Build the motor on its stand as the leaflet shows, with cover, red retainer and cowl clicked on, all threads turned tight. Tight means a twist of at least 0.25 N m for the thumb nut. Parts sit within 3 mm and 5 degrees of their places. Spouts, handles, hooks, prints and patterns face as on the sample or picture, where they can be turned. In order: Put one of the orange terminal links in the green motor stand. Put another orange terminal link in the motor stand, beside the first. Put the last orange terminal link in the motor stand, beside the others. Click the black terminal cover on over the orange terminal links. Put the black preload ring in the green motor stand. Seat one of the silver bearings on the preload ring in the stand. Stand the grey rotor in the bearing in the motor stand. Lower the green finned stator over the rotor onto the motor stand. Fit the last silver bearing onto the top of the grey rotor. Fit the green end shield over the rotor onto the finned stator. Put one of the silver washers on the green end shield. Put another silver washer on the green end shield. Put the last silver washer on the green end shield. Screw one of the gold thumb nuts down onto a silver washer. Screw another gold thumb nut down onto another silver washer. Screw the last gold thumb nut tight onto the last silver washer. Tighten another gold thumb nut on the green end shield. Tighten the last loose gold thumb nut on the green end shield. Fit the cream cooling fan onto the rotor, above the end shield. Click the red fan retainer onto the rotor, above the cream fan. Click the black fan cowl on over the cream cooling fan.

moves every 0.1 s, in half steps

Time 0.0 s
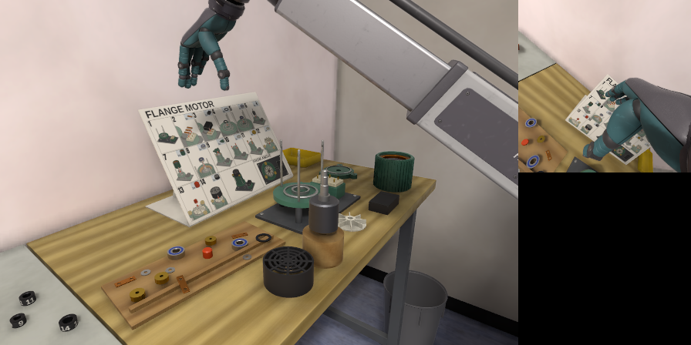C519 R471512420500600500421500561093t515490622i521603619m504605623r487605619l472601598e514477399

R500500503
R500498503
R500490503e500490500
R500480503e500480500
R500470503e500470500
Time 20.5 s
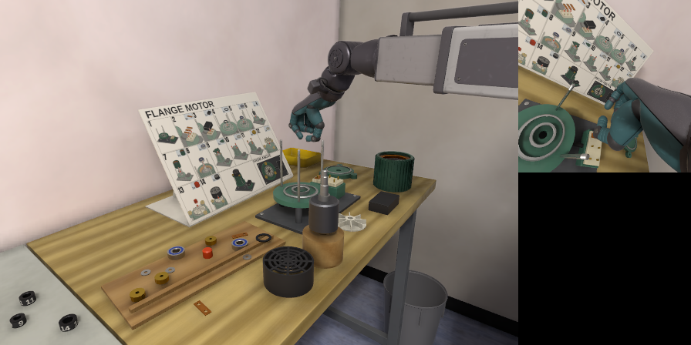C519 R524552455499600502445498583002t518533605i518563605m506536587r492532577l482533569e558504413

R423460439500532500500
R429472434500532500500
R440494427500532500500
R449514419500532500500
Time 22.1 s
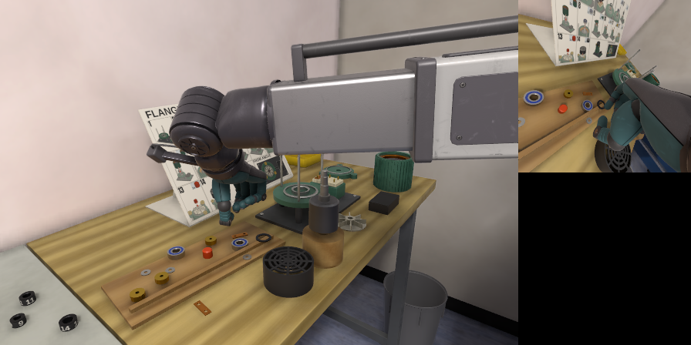C519 R484570382501600503535496594002t518533605i518563605m506536587r492532578l482532570e502519347

R458540410497532500500
R458540413497530500500
R461536418497528500500
R471530433496524499500
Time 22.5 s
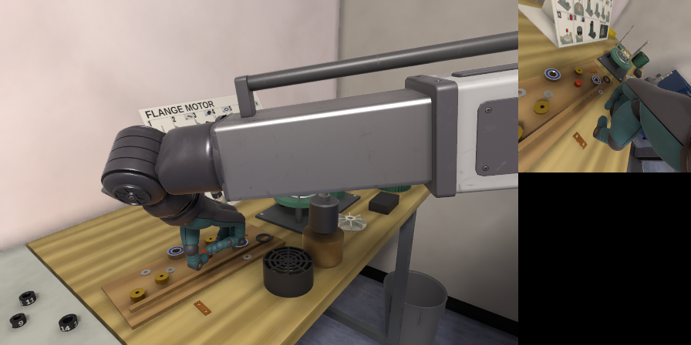C519 R476578363501600504555496583002t518533605i518563605m506536587r492532578l482532570e488526333

R479522454496518499500
R487512478497510500500
R493504492
hold
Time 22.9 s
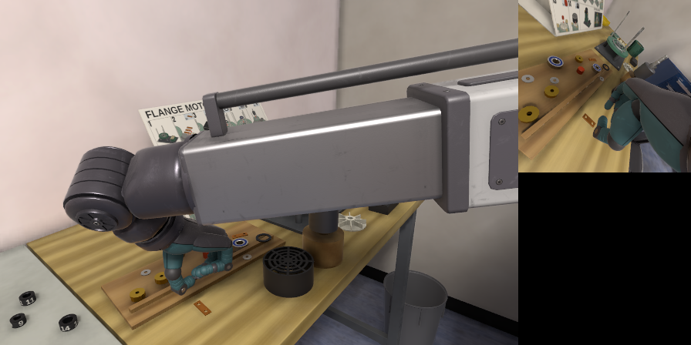C519 R473581356501600503562497578002t518533605i518563605m506536587r492532578l482532570e482529329

R500500503
hold
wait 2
R502500504
hold
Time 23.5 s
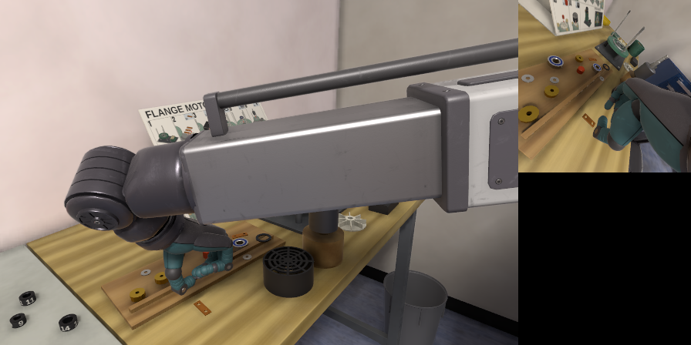C519 R473581356501600502562497579002t518533605i518563605m506536587r492532578l482532570e483529329

hold
hold
R499504502500506500500t500501499i500499500
R498512503500514500500
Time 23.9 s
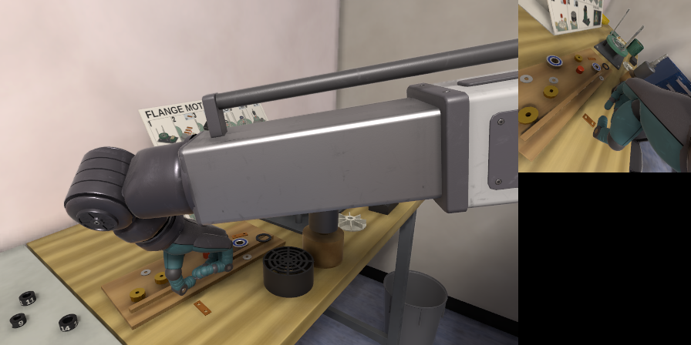C519 R473582356501600502564497577002t518533604i518563605m506536587r492532578l482532570e482529329

R498526503500522500500
R498538503498526499500
R499550504498518499500
R499556504500508500500
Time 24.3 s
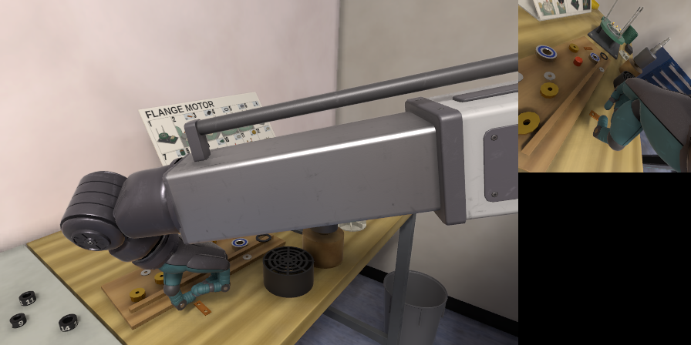C519 R472591356502600502574497567001t518533604i518562605m506536587r492532578l482532570e478536332

R500544503
R502524501
R502508501
hold
R499502502
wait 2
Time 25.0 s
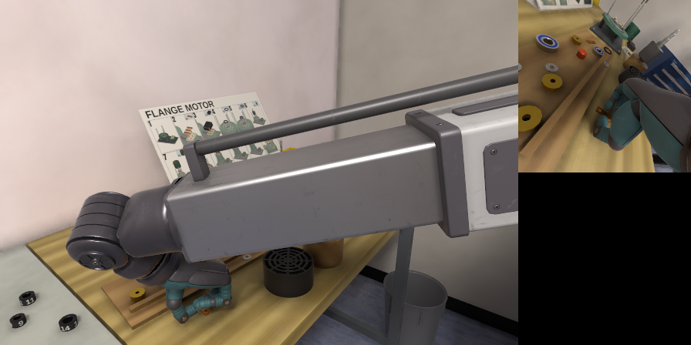C519 R472596356502600502575497566001t518533604i519562604m506536587r492532578l482532570e478541332

hold
R500504503
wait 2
Rt500501501i500499501
Rt499504501i500496500
hold
Rt500504500i501496499
R499502502i501495499
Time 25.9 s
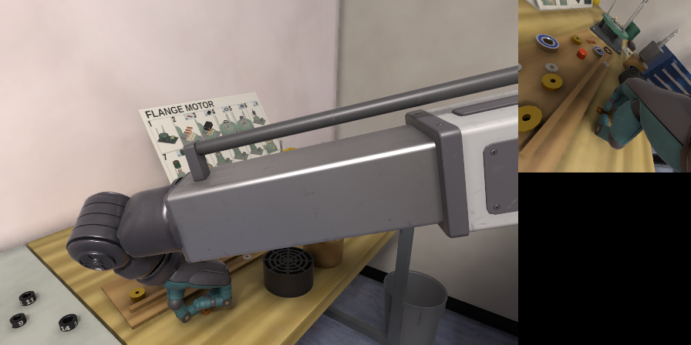C519 R472596356502600502575497566000t517537604i519558604m506536587r492532578l482532570e478541332

Rt501500500i500499500
Rt500500499i500498499m500499498r500499498l501500499
Rt501502498i501497498m501498496r500499496l501499496
Rm501498496l502499496
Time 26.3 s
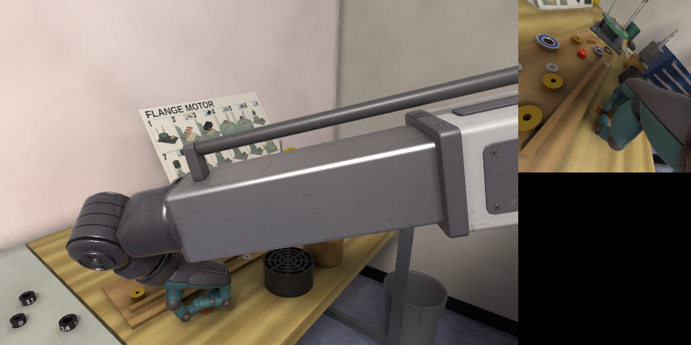C519 R472596356502600502575497566000t517537604i519557604m506535585r492531577l482532569e477541332

R502502501t501504498i501496498m500498496r500499496l502499496
Rm500498496r500499496l501499496
Rt500503498m500498496r500499496l501499496
Rm500499496r500499496l501500497
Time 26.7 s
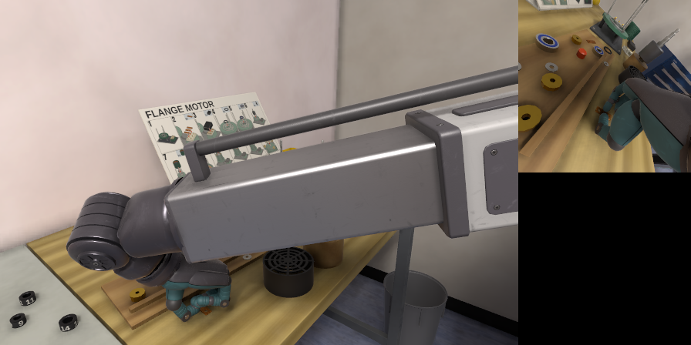C519 R472596356502600502575497566000t518537604i520557604m506533580r492530572l483530563e478541332

R500498503m500499496r500499496l501500497
R500492503
R500482503m500500497r500499496l500500498
R499464502
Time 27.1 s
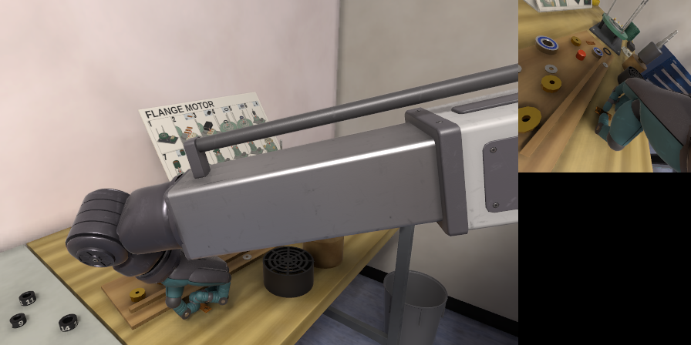C519 R472594356502600502575497566000t518537604i520557604m507532576r492529568l483530560e478540332

R500448503
R505440514500496500500m500500498r500500497
R511440528500492500500
R523444552500482500500
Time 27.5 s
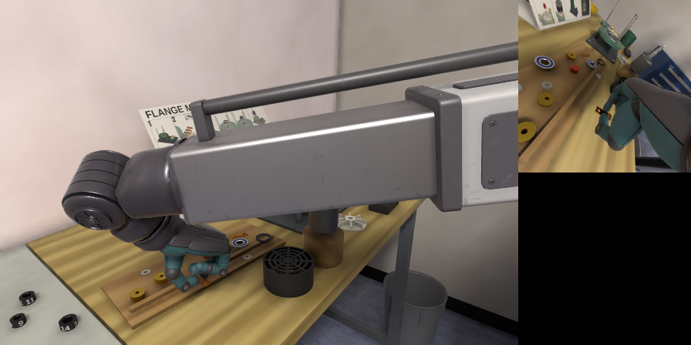C519 R473582359502600502573498568000t518537604i520557604m507532574r492529566l483530559e480529334

R532450574500474500500
R538454586500470500500
R538456592500468500500
R540456596500466500500
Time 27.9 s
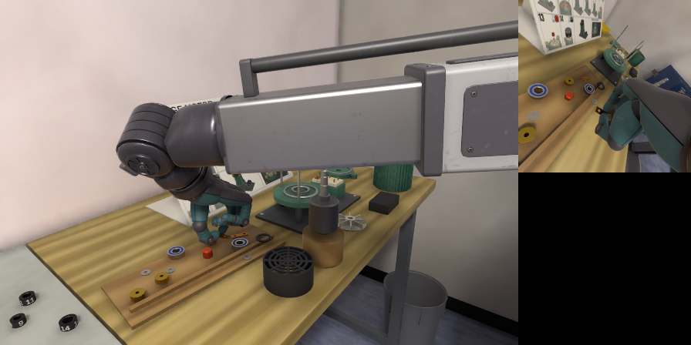C519 R481572376502600501557498582000t518537604i520557604m507532573r492529566l483530558e492520345

R542456597500466500500
R542456594502466501500
R540456596502466501500
R540456596502466501500
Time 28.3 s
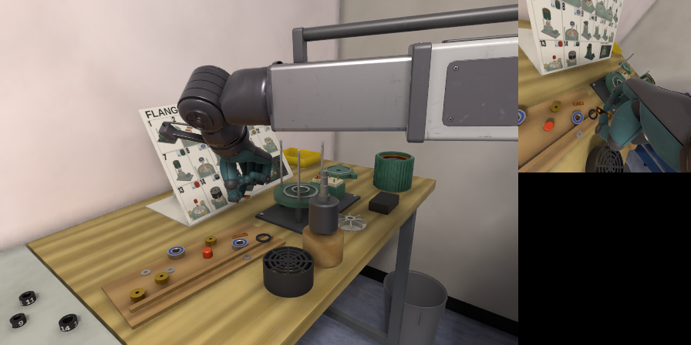C519 R489563396501600501535499594000t518537604i520557604m507532573r492529566l483530558e506512359

R540456596502466501500
R540456596502466501500
R540456596502466501500
R540456596502466501500
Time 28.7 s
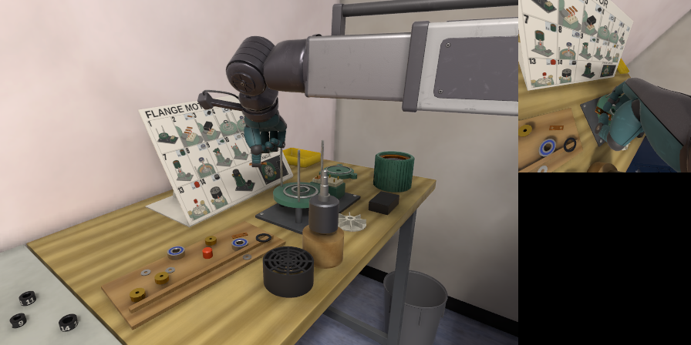C519 R498553415500600501511499599000t518537604i520557604m507532573r492529566l483530558e520504375

R540456596502466501500
R540456596502466501500
R542460594502468501500
R544474588502468501500
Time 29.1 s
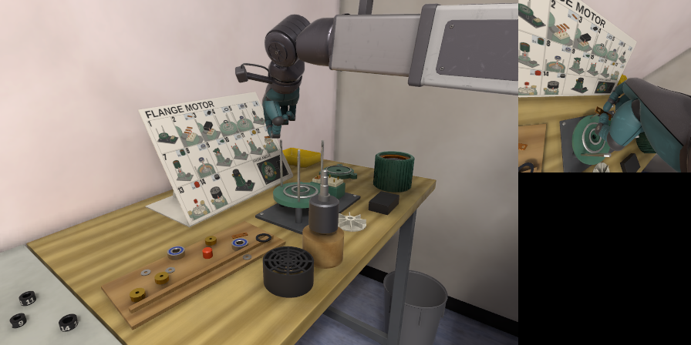C519 R506544435500600502486498599000t518537604i520557604m507532573r492529566l483530558e533497392

R547494581500466500500
R553524570500466500500
R555552559502466501500
R559572552502466501500
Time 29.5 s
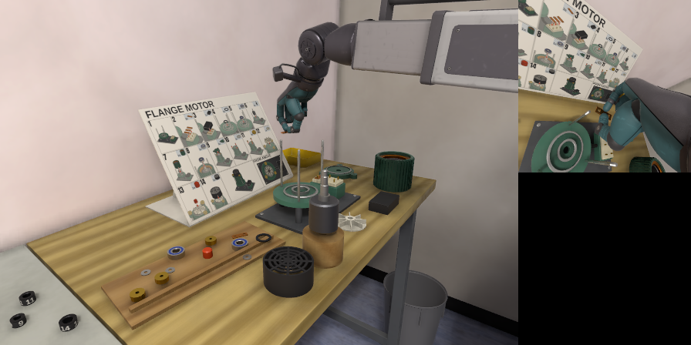C519 R517548450499600501462499593000t518537604i520557604m507532573r492529566l483530558e547500406

R561578549502468501500
R562580547500468500500
R561578546500468500500
R555576544500468500500
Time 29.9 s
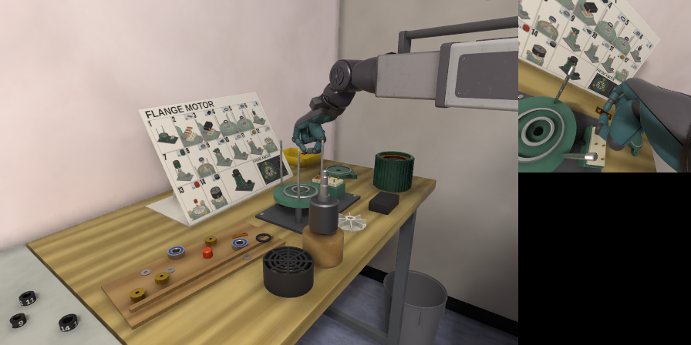C519 R530565460499600501441498581000t518537604i520557604m507532573r492529566l483530558e563514418

R548570539501472498500
R534552525501482498500
R519532514500490500500
R508514506
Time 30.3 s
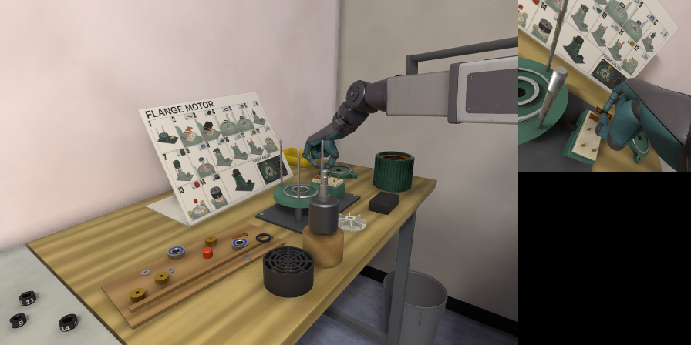C519 R537576466499600501430498571000t518537604i520557604m507532573r492529566l483530558e571524426

R502506501500498500500
hold
R499500502
hold
R500502500
